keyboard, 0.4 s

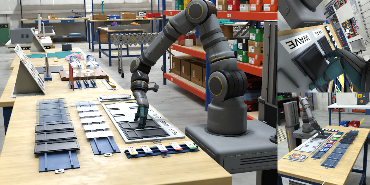R -9 411 1462, -25 97 -8, 23 -2 -97, 81, tips 13 -9 104, 17 88 105, 3 89 105. Base. Camera 423, 0 20 98, 100 2 0

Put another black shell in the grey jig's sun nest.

> r7
